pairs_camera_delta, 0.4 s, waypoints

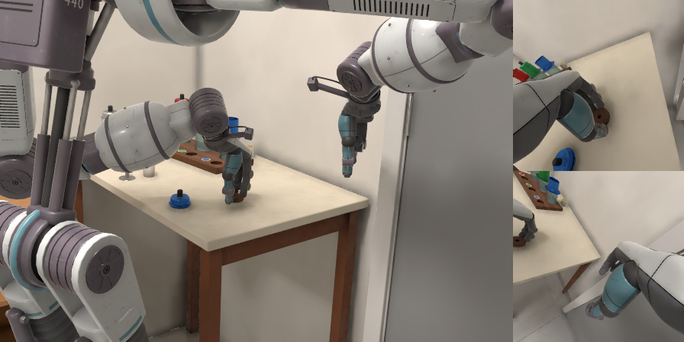R 206 -20 1441, -4 95 30, 25 -28 93, 50, tips 21 9 153, 21 106 155, 9 54 93. L -54 52 1619, -4 95 30, -36 27 -89, 37, tips 21 -27 154, 34 -84 155, 9 -84 155. Base. Camera 581, 4 -95 -30

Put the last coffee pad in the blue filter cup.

R: position x=+0 y=+0 z=+0 grip=+1 thumb thumb_x=+0 thumb_y=+0 thumb_z=+0 index index_x=+0 index_y=-1 index_z=+0 middle middle_x=+0 middle_y=+0 middle_z=+0 | L: position x=-6 y=-111 z=+104 grip=-15 thumb thumb_x=+0 thumb_y=-6 thumb_z=-1 index index_x=+0 index_y=+3 index_z=-1 middle middle_x=+0 middle_y=+3 middle_z=-1 | base forward=+0 left=+0 turn_left=+0.0
